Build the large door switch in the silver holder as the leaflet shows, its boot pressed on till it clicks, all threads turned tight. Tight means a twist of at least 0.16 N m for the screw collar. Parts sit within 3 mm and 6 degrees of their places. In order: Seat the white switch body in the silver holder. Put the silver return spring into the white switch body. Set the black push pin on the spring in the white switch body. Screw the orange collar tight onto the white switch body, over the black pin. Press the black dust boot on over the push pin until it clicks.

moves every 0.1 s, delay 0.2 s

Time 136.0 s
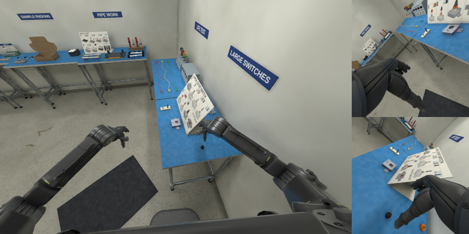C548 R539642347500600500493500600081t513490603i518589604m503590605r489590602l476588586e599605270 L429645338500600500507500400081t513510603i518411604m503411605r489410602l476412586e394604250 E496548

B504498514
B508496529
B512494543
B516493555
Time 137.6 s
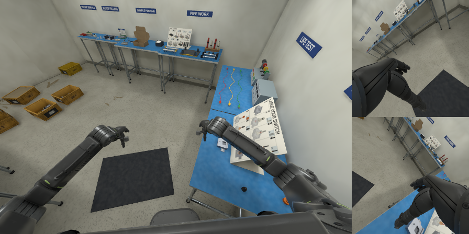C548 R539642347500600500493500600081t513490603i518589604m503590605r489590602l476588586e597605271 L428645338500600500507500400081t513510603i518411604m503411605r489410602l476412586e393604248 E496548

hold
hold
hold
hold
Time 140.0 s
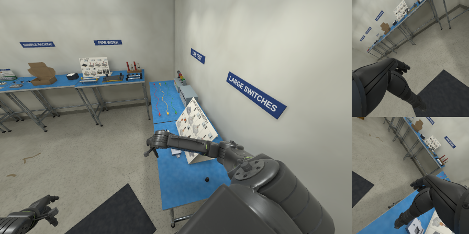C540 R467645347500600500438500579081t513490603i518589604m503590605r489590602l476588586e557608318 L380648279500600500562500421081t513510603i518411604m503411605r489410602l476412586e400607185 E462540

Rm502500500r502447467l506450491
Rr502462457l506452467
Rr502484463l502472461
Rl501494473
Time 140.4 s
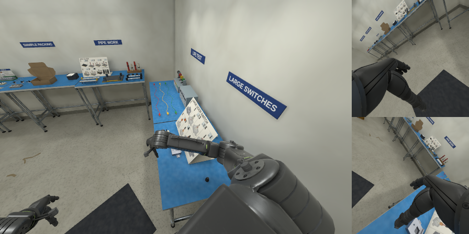C540 R467645347500600500438500579081t513490603i520589604m505590605r490540584l481548587e557608318 L380648279500600500562500421081t513510603i518411604m503411605r489410602l476412586e400607185 E462540

Rl500501492
R502499500t500502501i500495501m500498500r500500498l501501496
R508495504t500507501i500490501m500492500 L500498497
R516490509500501500500t500511501i500486501m500488500r500500499 L499497494
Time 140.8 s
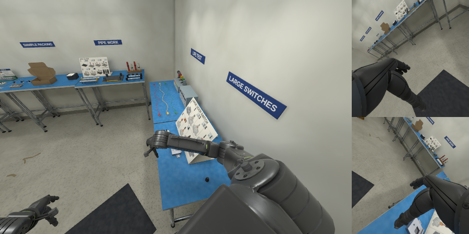C540 R467645347500600500438500579081t513489603i520589604m505590605r492533557l482532552e557608318 L380648279500600500562500421081t513510603i518411604m503411605r489410602l476412586e400607185 E462540

R528483515500502500500t500512501i500488500m500488500 L498495489
R538478521500503500500t500512500i500489500m500488500 L496493484
R546474526500504500500t500511500i500496500m500489500 L494490478
R550471530500505500500t500504500i500496500m500495500 L493489473
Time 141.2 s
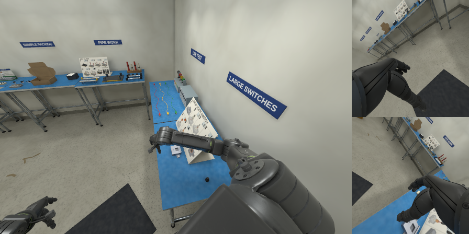C540 R473641351500600500439500580062t513501605i520573605m505577605r492533556l482533550e561606318 L379647276500600500562500421081t513510603i518411604m503411605r489410602l476412586e400606183 E462540

R552470532500505500500t500501500i501500500 L491488469
R553470532500505500500t500512499i500493499m500495499r500500499l500500499 L490487466
R553471532500506500500t500501500i500498500m500498500r500501500l499500500 L489486464
R552470533500506500500t500506500i500496500m500496500l499500500 L489486463
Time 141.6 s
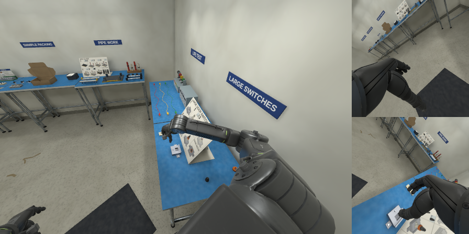C540 R490632362500600500444500583049t513508605i520569606m505570605r492533556l482533550e574595320 L376643267500600500562500421081t513510603i518411604m503411605r489410602l476412586e398600174 E462540

R551469534500507500500t500497500i500502500m500501500l500500501 L489486463
R550468534500507499500m500501500 L489486464
R551470534501507499500 L489487466
R553472534501508499500 L490487468
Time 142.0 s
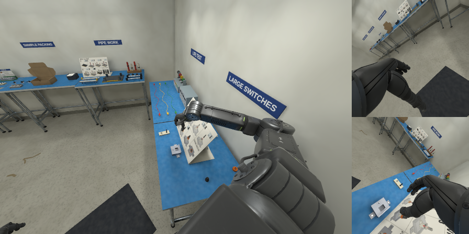C540 R508622374499600499450500587041t513513605i520566605m505567605r492534556l482533550e587579320 L372638255500600500562500421081t513510603i518411604m503411605r489410602l476412586e396588163 E462540

R555479533500508500500r500499500 L492489472
R557485533500509500500 L494490477
R560492532500510500500e506455494 L496493483
R562495531501510500500 L497494488
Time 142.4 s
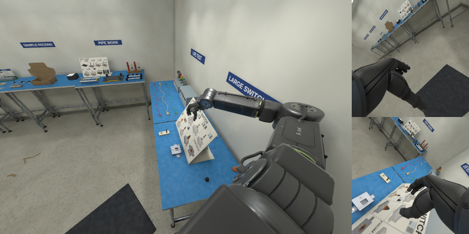C540 R526613386500600499458500591044t513511604i520567605m505568605r492534556l482533550e594562318 L368634244500600500562500422081t513510603i518411604m503411605r489410602l476412586e393565156 E462540

R563497529501511500500 L499496492
R563498527501510499500
R563501525500510499500
R562505524500509499500
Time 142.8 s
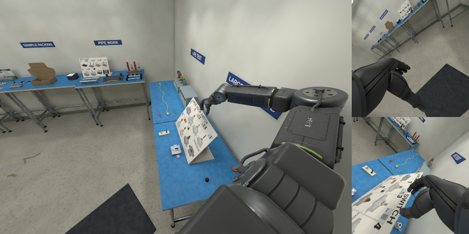C540 R547612397499600500470500595044t513511604i520567605m505568605r492533556l482533550e595548315 L367633240500600500562500421081t513510603i518411604m503411605r489410602l476412586e390548159 E462540

R556511521500508499500
R548516518501506499500 L500500499
R536516513501505499500
R526513508
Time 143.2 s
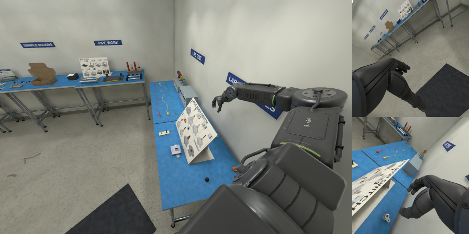C540 R568614406499600500480500598044t513511604i520567605m505568605r492533556l482533550e596548315 L367633240500600500562500421081t513510603i518411604m503411605r489410602l476412586e390547160 E462540

R515508504500502500500
R509504501
hold
R501500499
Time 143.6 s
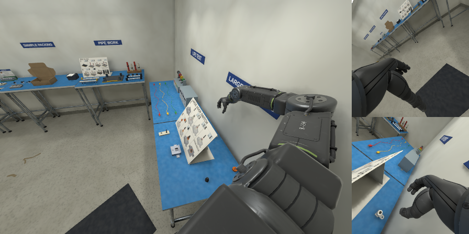C540 R577618409500600500484500599044t513511604i520567605m505568605r492533556l482533550e595553316 L367633240500600500562500421081t513510603i518411604m503411605r489410602l476412586e390547160 E462540

hold
hold
hold
hold
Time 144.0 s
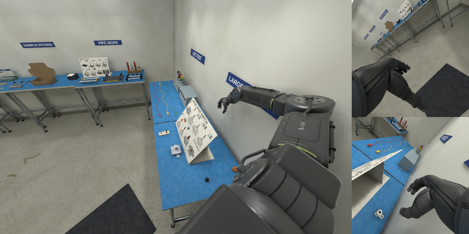C540 R577619410500600500484500599044t513511604i520567605m505568605r492533556l482533550e595554316 L367633240500600500562500421081t513510603i518411604m503411605r489410602l476412586e390547160 E462540

R500499498
R500498497 L501499497
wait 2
R501499498
hold
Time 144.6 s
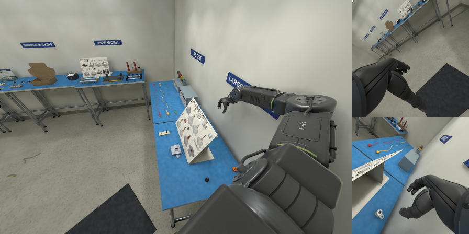C540 R577619409500600500484500599044t513511604i520567605m505568605r492533556l482533550e595554316 L367633240500600500562500421081t513510603i518411604m503411605r489410602l476412586e390547160 E462540

hold
R500500498e500502500 L500501498e500501500
R500504498e500506500 L500504498e500504500
R500509499e500512500 L500510499e500510500
R500516499e500518500 L500516499e500517500
R500522499e500523501 L500523499e500524500
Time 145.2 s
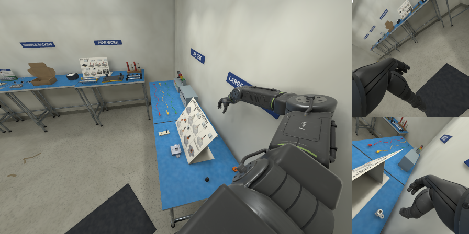C540 R577619409500600500484500599044t513511604i520567605m505568605r492533556l482533550e595553316 L367633240500600500562500421081t513510603i518411604m503411605r489410602l476412586e390546160 E462540

R500528499e500527501 L500528499e500531499
R501529498e500528501 L500529499e500532499
R501528498e500529500 L500528498e500530499
R500525498e500527500 L501527498e500528499
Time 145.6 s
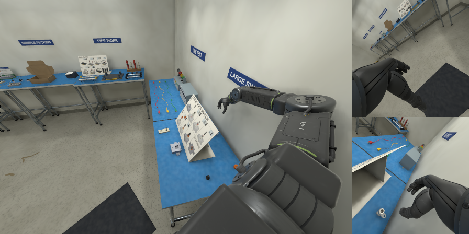C540 R577619409500600500484500599044t513511604i520567605m505568605r492533556l482533550e595553316 L367634240500600500562500421081t513510603i518411604m503411605r489410602l476412586e390546160 E462540

R500523499e500525500 L501524498e500526500
R500520499e499522501 L501521499e500522500
R501522499e500523500 L500522499e500523500
R500522499e500524500 L500523499e500523501
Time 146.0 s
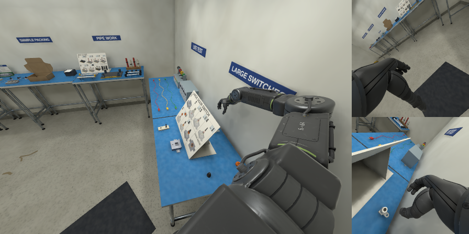C540 R577620409500600500484500599044t513511604i520567605m505568605r492533556l482533550e595554316 L367635240500600500562500421081t513510603i518411604m503411605r489410602l476412586e390548159 E462540

R500525499e500527500 L500526499e500527500
R500526498e500528500 L500527499e500527500
R500527498e500528500 L500527498e500527500
R500525499e500527500 L500526498e500526500
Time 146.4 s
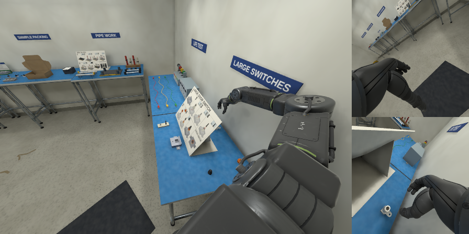C540 R577620409500600500484500599044t513511604i520567605m505568605r492533556l482533550e595553316 L367634240500600500562500421081t513510603i518411604m503411605r489410602l476412586e390547159 E462540

R501524499e500526500 L500524498e500526500
R501522499e500524500 L501522499e500524500
R500521498e500523500 L501521499e500523500
R500521498e500523500 L501522499e500523500
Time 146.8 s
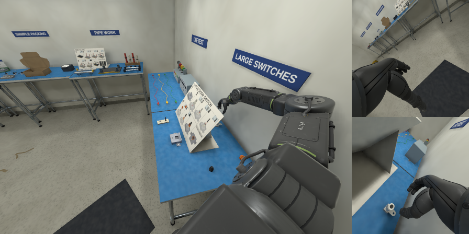C540 R577620409500600500484500599044t513511604i520567605m505568605r492533556l482533550e595553316 L367634240500600500562500421081t513510603i518411604m503411605r489410602l476412586e390547159 E462540

R500523499e500524500 L500524499e500525500
R500523499e500524501 L500523499e500524500
R500521499e500523500 L500521499e500521501
R500516499e500520499 L500517499e500514502
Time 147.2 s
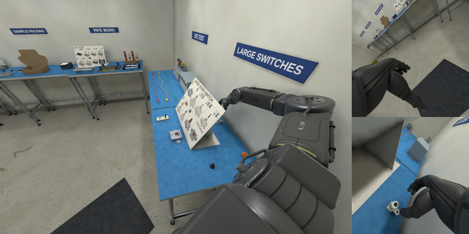C540 R577620409500600500484500599044t513511604i520567605m505568605r492533556l482533550e595553316 L367634240500600500562500421081t513510603i518411604m503411605r489410602l476412586e390547159 E462540

R501510499e500514500 L500511499
Re500507500
hold
hold
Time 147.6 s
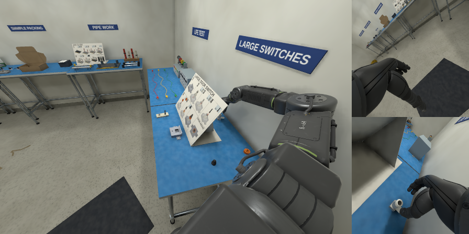C540 R577618409500600500484500599044t513511604i520567605m505568605r492533556l482533550e595553316 L367632240500600500562500421081t513510603i518411604m503411605r489410602l476412586e390545160 E462540

R500500498
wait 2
R500515500t500505500i500495500m500495500
R500529501500501500500
R500535501t500505500i500495500m500495500
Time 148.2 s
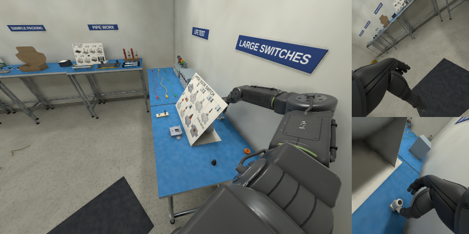C540 R577618409500600500484500599044t513511604i520567605m505568605r492533556l482533550e595553316 L367632240500600500562500421081t513510603i518411604m503411605r489410602l476412586e390546160 E462540

R500530500t500504500i500495500m500495500
R500520499t500504500i500496500m500495500
R500512498t500504500i500496500m500495500
Rt500504500i500496500m500495500
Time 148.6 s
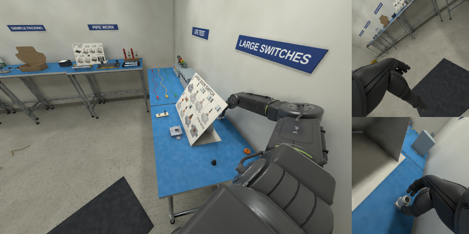C540 R577629410499600500485500599032t513517604i520561605m505561605r492533556l482533550e594561317 L367632240500600500562500421081t513510603i518411604m503411605r489410602l476412586e390546160 E462540

Rt500504500i500496500m500495500
Rt500504500i500496500m500495500
Rt500504500i500496500m500495500
Rt500504500i500496500m500495500
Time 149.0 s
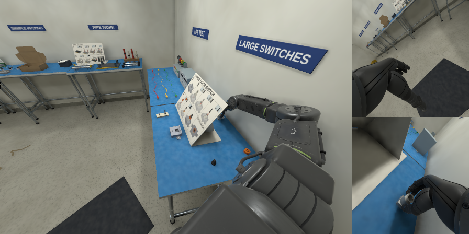C540 R577631410500600500485500599022t513522605i520556605m505555605r492533556l482533550e594563317 L367632240500600500562500421081t513510603i518411604m503411605r489410602l476412586e390546160 E462540

R501498499t500505500i500496500m500499500
R501492499t499500500i500495500m500501500
R500484499t500504499i500499500m500497499
R499472501502500500500t500510497i499497498m500494497r500501498l500500498
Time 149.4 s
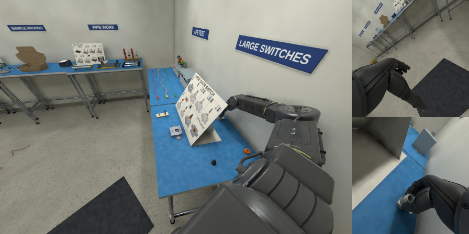C540 R578631410500600500485500599016t513524605i520552606m505552606r492533556l482533550e594563317 L367632240500600500562500421081t513510603i518411604m503411605r489410602l476412586e390546160 E462540

R499462505505500500500t501511497m500494498r500500497l501500498
R497452512511500501500t501511497i499496498
R496446519516500503500t501511497i499495499r500500498l501501498
R494442524521500504500t501511497m500494498r500500498l501500498
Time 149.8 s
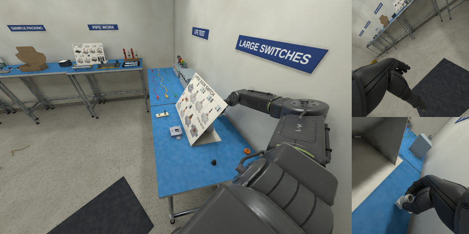C540 R577621411500600503485497599015t513525605i520552605m505551605r492534554l482533549e595558317 L367632240500600500562500421081t513510603i518411604m503411605r489410602l476412586e390546160 E462540

R494441526523500504500r500500498
R493440524524500504500t501513496i499494498m500493497r500500498l500500498
R493439522524500504500t501514496i499493498r500500498l500500498
R493439519524499504500t501515495r500500498
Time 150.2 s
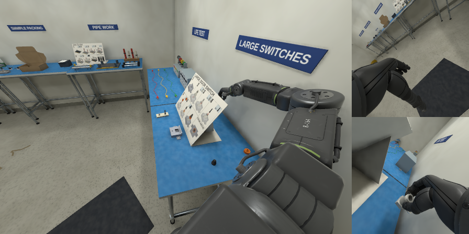C540 R575601421496596527485472595015t513525604i520552605m506551606r492534551l483533547e595549315 L367632240500600500562500421081t513510603i518411604m503411605r489410602l476412586e390546160 E462540

R492438516523499504500m499492497r500500498l500500498
R488438511520499503500r500501498
R482439506518499503500l500501499
R473442500515498503500
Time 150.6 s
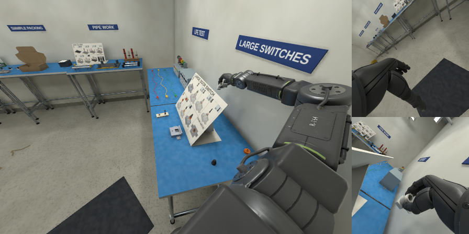C540 R572580428492585553487447584014t513526604i520552605m505551605r492533549l482533544e596545314 L367632240500600500562500421081t513510603i518411604m503411605r489410602l476412586e390546160 E462540

R464448496513497503500
R454459491510496502500r499501499l500501499
R446471487507495501500
R441484483504495501500
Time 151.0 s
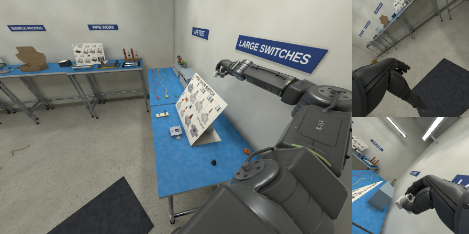C540 R562560429487574566487433573014t513526604i520552605m505551606r492534548l482534544e597546313 L367632240500600500562500421081t513510603i518411604m503411605r489410602l476412586e390546160 E462540

R439492481502494501500
R438497480501494500500
R438499479500494500500
R438499478500494500500
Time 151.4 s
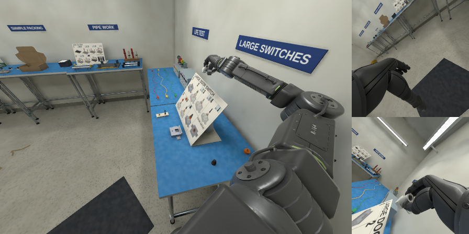C540 R541555424483571569483429569014t513526604i520552605m505551606r491535547l482535543e595552316 L367632240500600500562500421081t513510603i518411604m503411605r489410602l476412586e390546160 E462540

R438500477500495500500
R439502475499496500500
R440506473498497500500e468526519
R443512470495498499500
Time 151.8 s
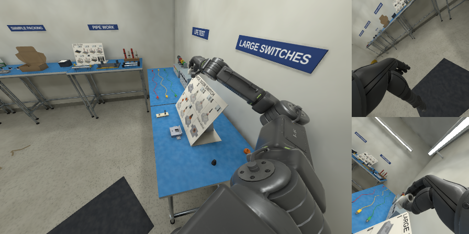C540 R520555416479571567479430568014t513526604i520552605m505551606r491535547l482535543e588564322 L367632240500600500562500421081t513510603i518411604m503411605r489410602l476412586e390546160 E462540

R446516467493498498500
R449521464491498497500
R452523463490498496500
R454526461489499496500
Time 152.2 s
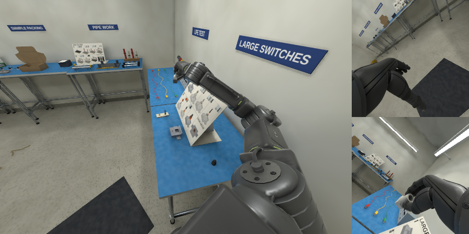C540 R500560406479575562476434571014t513526604i520552605m505551606r491535547l482535543e577573329 L367633240500600500562500421081t513510603i518411604m503411605r489410602l476412586e390546160 E462540

R456526460489499496500
R459526460489499496500e468508509
R460524460490498496500e480479513
R462523461490499497500e491449516
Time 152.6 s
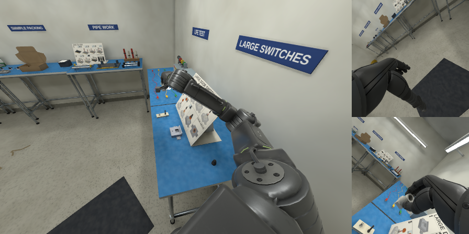C540 R483569392482584552472445579014t513526604i520552605m505551606r491535547l482535543e565579333 L368633240500600500562500421081t513510603i518411604m503411605r489410602l476412586e390546160 E462540

R465523462490500497500e492433516
R468524463489500497500e482429513 Le500500499
R467524460489500497500t500514496i499492497m500492496r500501499e472434509
R465524458489500496500e459439505
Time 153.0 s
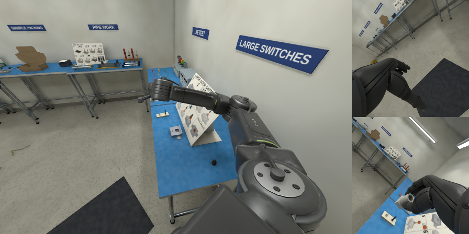C540 R469578378485590542469455584014t513526604i520552605m505551606r491535547l482535543e559567338 L368632240500600500562500421081t513510603i518411604m503411605r489410602l476412586e390546160 E462540

R464524456490501496500e452449502
R464524455490501496500e447459498
R464523454490500496500e445468495
R465523452490500496500e443472491
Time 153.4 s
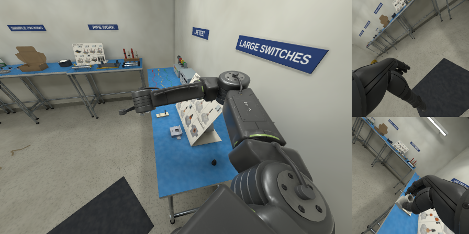C540 R456587363489594531468467589014t513525605i520551605m505550605r491536547l482535543e547546340 L368633240500600500562500421081t513510603i518411604m503411605r489410602l476412586e391546160 E462540

R465524451490500496500e442473486
R466524450490500497500e440473480
R467524450491500497500e441475475
R468523449491500497500e442478471
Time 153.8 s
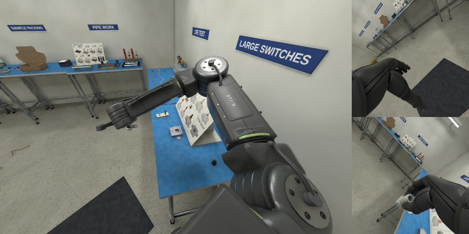C540 R444596346493598519467479592014t513525605i520551605m505550605r491536547l482535543e527535337 L368633240500600500562500421081t513510603i518411604m503411605r489410602l476412586e391546160 E462540

R469523448491500497500e446490472
R471521451491500497500e453503477
R475520455492500497500e461512482 L502499499
R480516463493499498500e470514486
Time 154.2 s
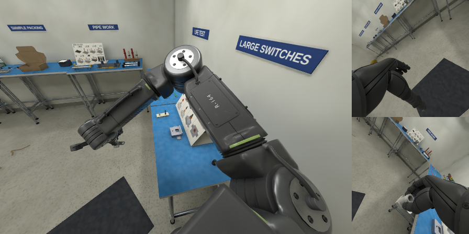C540 R432604328497600509467491594014t513525605i520551605m505550605r491536547l482535543e507527328 L368633240500600500562500421081t513510603i518411604m503411605r489410602l476412586e391545160 E462540

R486512472495499499500
R491507482496500500500
R496503490498500500500
hold
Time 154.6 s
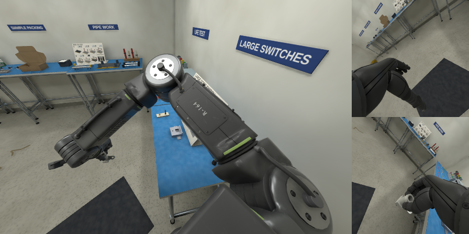C540 R425610316500600501466499594014t513525605i520551605m505550605r491536547l482535543e496531323 L368632240500600500562500421081t513510603i518411604m503411605r489410602l476412586e391545160 E462540

hold
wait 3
R502500501
R503500502
hold
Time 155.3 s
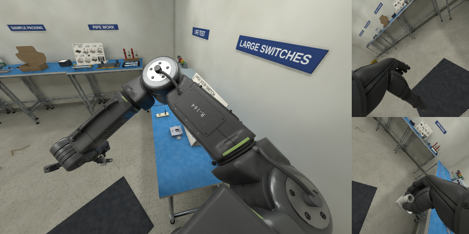C540 R424610314500600500466500594014t513525605i520551605m505550605r491536547l482535543e494532322 L368632240500600500562500421081t513510603i518411604m503411605r489410602l476412586e391545160 E462540

hold
hold
Rt501515495i498494498m499493497
B501503496
B503509487
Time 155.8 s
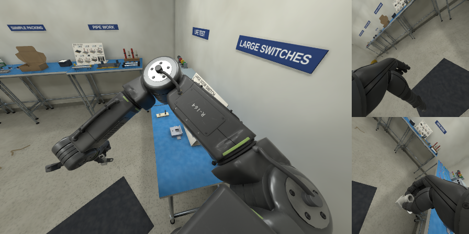C540 R425610315500600500466500594014t513525605i520551605m505550605r491536547l482535543e494532322 L368632240500600500562500421081t513510603i518411604m503411605r489410602l476412586e391545160 E462540

B507517475
B510524463
B514531452
B517537443
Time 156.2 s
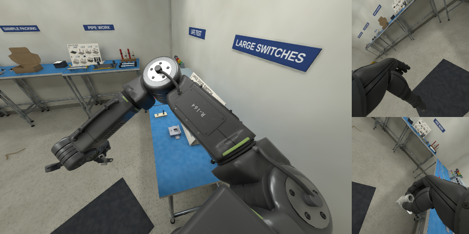C540 R424610314500600500466500594014t513525604i519552605m504551605r491536547l482535543e493532322 L367632240500600500562500421081t513510603i518411604m503411605r489410602l476412586e390545160 E462540

B519542436
B521546430
B522549425
B523550422
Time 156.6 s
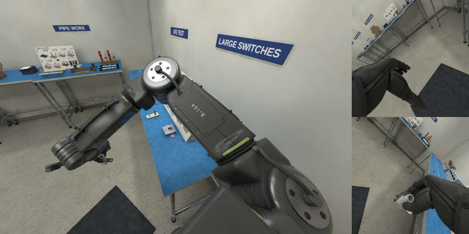C540 R424610315500600500466500594014t513525604i519552605m504551605r491536547l482535543e494533322 L368632240500600500562500421081t513510603i518411604m503411605r489410602l476412586e391545161 E462540

B524550422
B523549424
B522547427
B520544432
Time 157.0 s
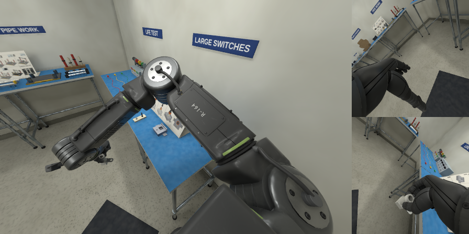C540 R424610315500600500466500594014t513525604i519552605m504551605r491536547l482535543e494532323 L368632240500600500562500421081t513510603i518411604m503411605r489410602l476412586e391545161 E462540

B520541439
B519537447
B514530458
B509521470
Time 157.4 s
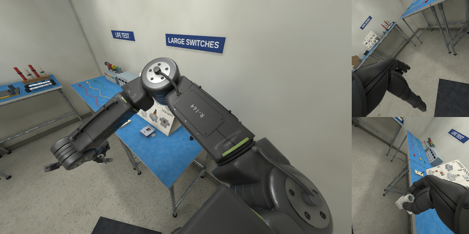C540 R419608315498600500466499594014t513525604i519552605m504551605r491536547l482535543e481534323 L362629240498600500562502421081t513510603i518411604m503411605r489410602l476412586e379547162 E462540

L500501507 B504511482
L506496507 B500502492
B501501491
L496503505 B510509482
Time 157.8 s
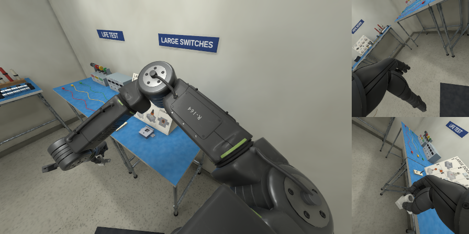C540 R420611315501600500466500594014t513525604i519552605m504551605r491536547l482535543e488535322 L364633240501600500562500422081t513510603i518411604m503411605r489410602l476412586e386548162 E462540

Rt500514496 B520519468
B530529454
L491507507 B539536442
B544540436
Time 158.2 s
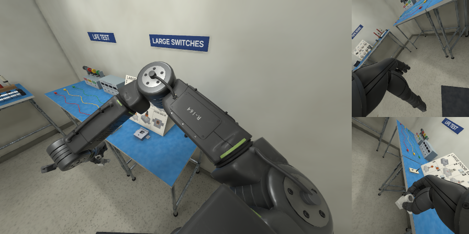C540 R417610315499600500466499594014t513525604i519552605m504551605r491536547l482535543e481536321 L360631240499600500562501422081t513510603i518411604m503411605r489410602l476412586e380549162 E462540

L497504509 B546541431
B549543424
L498502488 B549544424
L497501482 B548544426
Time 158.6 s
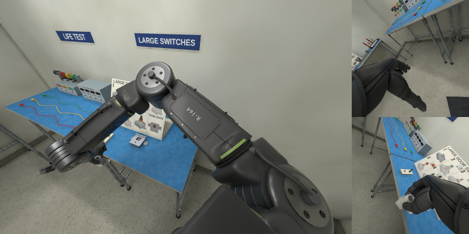C541 R418612311500600499466501594014t513525604i519552605m504550605r491536547l482535543e482535313 L361632237500600499562499421081t513510603i518411604m503411605r489410602l476412586e383549154 E462540

L500502487 B546542429
Rt499515496m501494498 L502502497 B543538433
B539536443
B533533453
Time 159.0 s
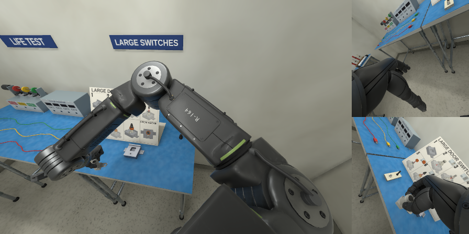C541 R418610309500600501466499594014t513525604i519552605m504550605r491536547l482535543e481535315 L360633236500600501562501421081t513510603i518411604m503411605r489410602l476412586e384546157 E462540

B525526461
L497503508 B516516470
Rt501515495m499492496 B508509482
hold
